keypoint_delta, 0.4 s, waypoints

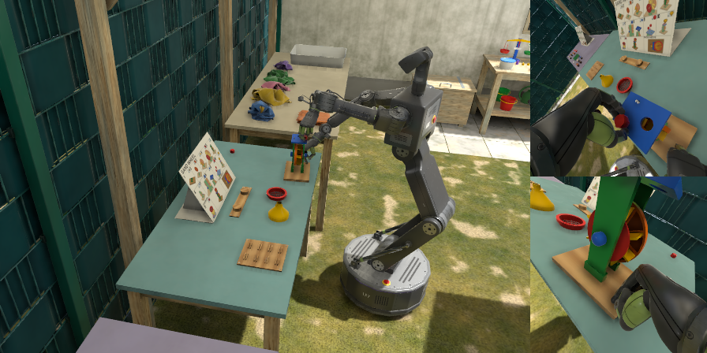R 261 1256 2237, -5 95 -31, -97 -12 -21, 0, tips 21 44 80, 19 41 121, 6 44 75, -10 40 66, -22 38 60. L 236 1054 2161, 0 100 0, 55 0 84, 26, tips 15 -26 124, 24 -67 126, 7 -67 125, -10 -40 66, -21 -39 60. Base. Camera 1282, 1 52 86, 100 -2 0

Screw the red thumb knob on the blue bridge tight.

R505512501504501501504502501t500501500i500498499m500500500r500500500l500500500 L500500500496500477502500522t500495499i500506500m500505500r500500500l500500500 B500500500
